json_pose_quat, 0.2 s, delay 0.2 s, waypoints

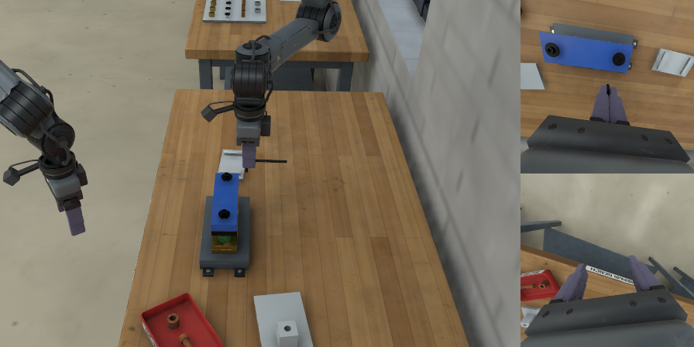R 360 -279 145, 0 0 -100, -92 -40 0, 75. L 272 110 188, 0 1 -100, -98 20 0, 5. Base. Camera 1295 -42 963, -78 14 -62, 15 99 2
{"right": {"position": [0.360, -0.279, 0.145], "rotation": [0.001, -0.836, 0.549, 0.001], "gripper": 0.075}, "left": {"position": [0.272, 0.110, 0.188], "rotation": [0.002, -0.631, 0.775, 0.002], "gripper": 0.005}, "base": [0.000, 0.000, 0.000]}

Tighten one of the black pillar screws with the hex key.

{"right": {"position": [0.360, -0.280, 0.145], "rotation": [0.001, -0.838, 0.546, 0.001]}, "left": {"position": [0.251, 0.067, 0.176], "rotation": [0.001, -0.545, 0.839, 0.000], "gripper": 0.000}}
